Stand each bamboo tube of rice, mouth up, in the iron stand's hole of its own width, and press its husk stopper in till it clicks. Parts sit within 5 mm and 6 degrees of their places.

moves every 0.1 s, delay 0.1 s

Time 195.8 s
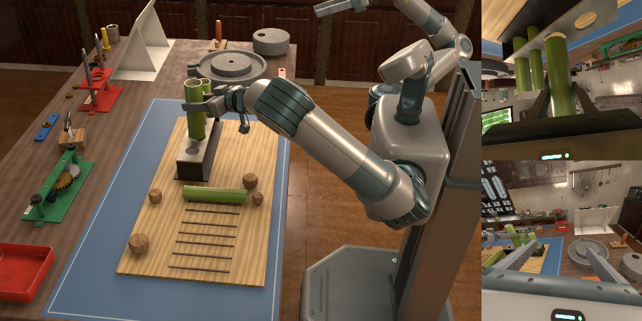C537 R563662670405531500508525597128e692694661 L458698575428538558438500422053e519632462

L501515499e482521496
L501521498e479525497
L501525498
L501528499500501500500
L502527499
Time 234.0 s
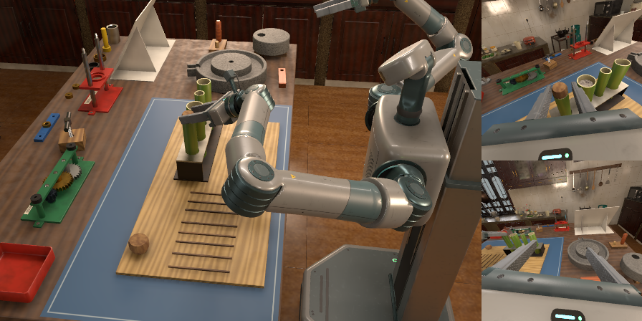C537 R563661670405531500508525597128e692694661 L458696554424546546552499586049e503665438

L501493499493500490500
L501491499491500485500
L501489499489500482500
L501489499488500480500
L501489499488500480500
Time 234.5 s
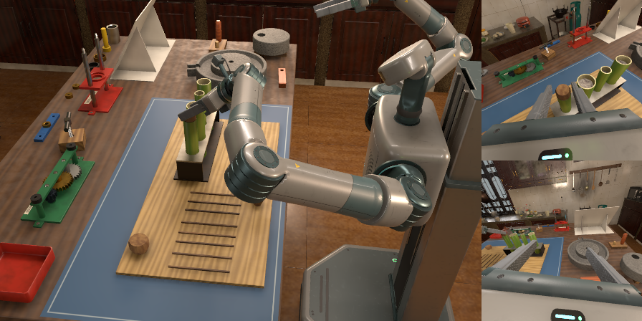C537 R563661670405531500508525597128e692694661 L457693554435564540551499586049e505659442

L502491500488500480500
L502493500488500480500
L501496499488500481500
L501499499489500483500
L501500499492500487500
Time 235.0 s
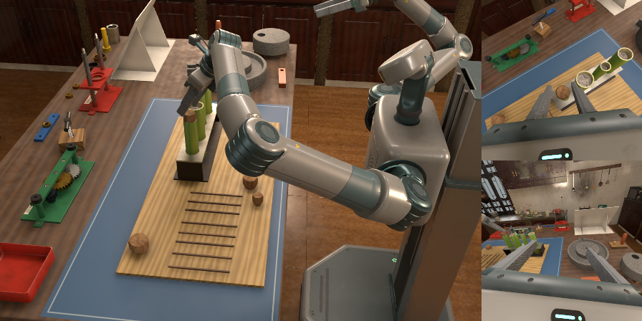C537 R563662671405531500508525597128e692694661 L457690554458587526551500586049e505653455

L502500499495501491500
L501500499
Le501497505
hold
hold
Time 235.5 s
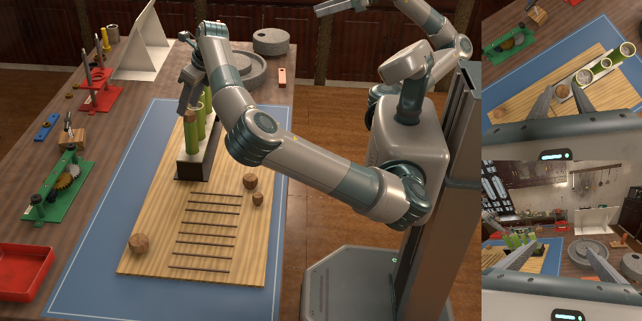C537 R563661670405531500508525597128e692694661 L457690554467592520552499585049e505652463

hold
hold
L501499499500500500460
L501499499500500500460
L501499499500500500460
L501499499500500500486
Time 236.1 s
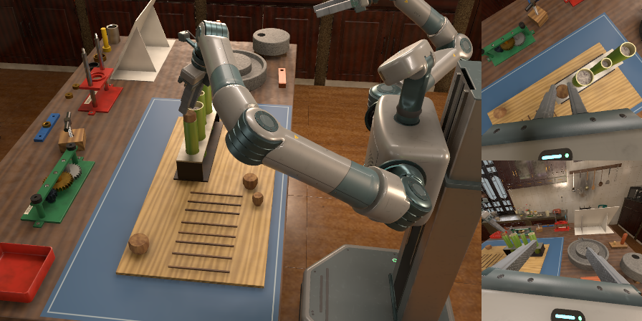C537 R563662670405531500508525597128e692694661 L457690555467592520552500585014e505651463

hold
hold
L501501499
L501504499
L501508498
L501511498
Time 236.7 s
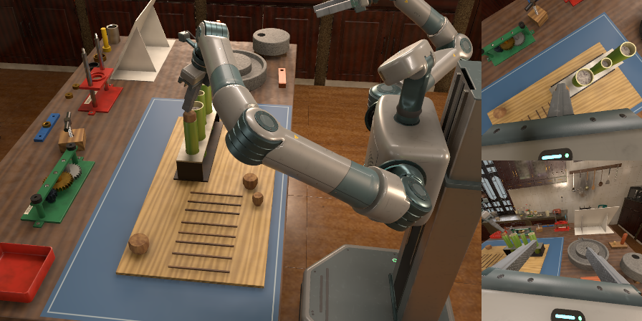C537 R563662670405531500508525597128e692694661 L457690555467592520552500585000e505651463

L501513498
L500516499
L499519499
L499519499
L499519498
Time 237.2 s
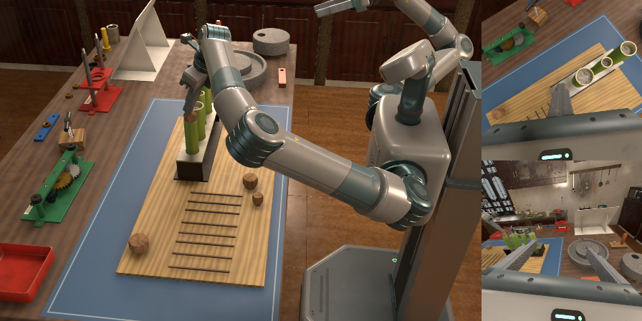C537 R564661670405531500508525597128e692694661 L458692555466592521552500585000e504652462

hold
hold
L498519499
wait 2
L498513499
L498507499
L499500499
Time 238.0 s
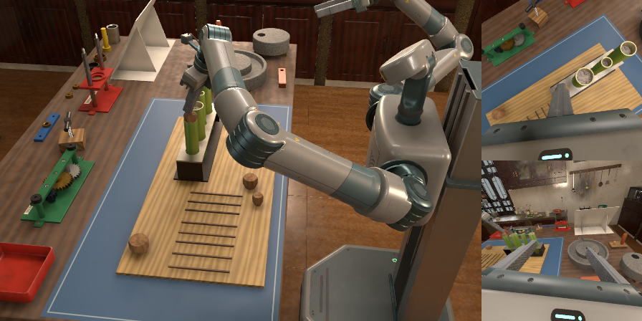C537 R564661670405531500508525597128e692694661 L458692554466591521552500585000e504652462

L499495499
L500493498
hold
hold
hold
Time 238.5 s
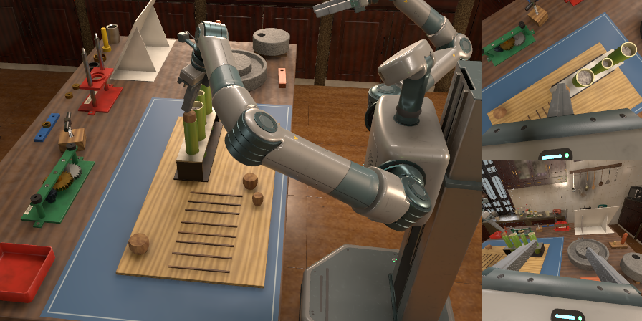C537 R563662670405531500508525597128e692694661 L457690554467592520552500585000e505652463

hold
L502491498500500500540
L503482494500499500540
L502477484500499500540
L498480471500498500540
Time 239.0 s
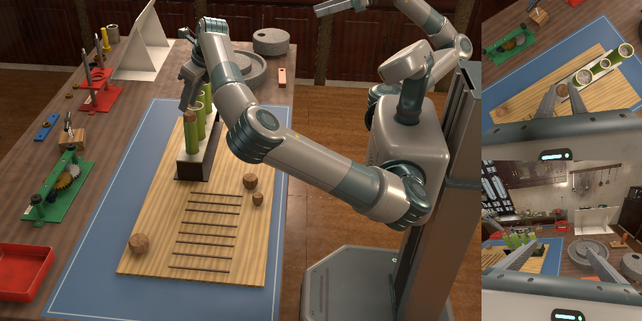C537 R563661670405531500508525597128e692694661 L458688554468592520552500586030e506650463

L491491453500495500538
L485502440500491500500
L481512432500488500500
L480519430500486499500
L480523430499485499500
